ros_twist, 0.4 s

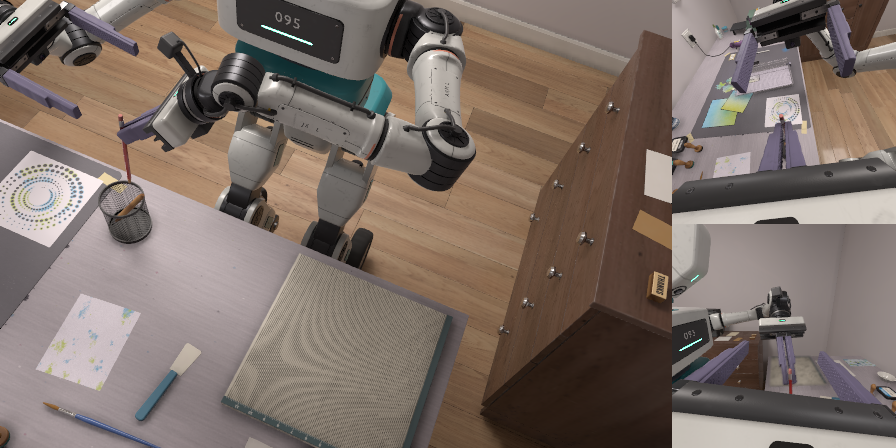R 427 -179 361, 8 99 -7, 99 -9 -12, 128. L 445 -136 277, 9 -72 -68, -100 -7 -6, 6. Camera 932 337 1032, -53 -12 -84, -38 92 11

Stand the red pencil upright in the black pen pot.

right_twist: {linear: {x: 0.000, y: 0.000, z: 0.000}, angular: {x: 0.00, y: 0.00, z: 0.00}}
right_gripper: {position: 0.128}
left_twist: {linear: {x: -0.001, y: -0.020, z: -0.002}, angular: {x: -0.01, y: 0.12, z: 0.04}}
left_gripper: {position: 0.000}
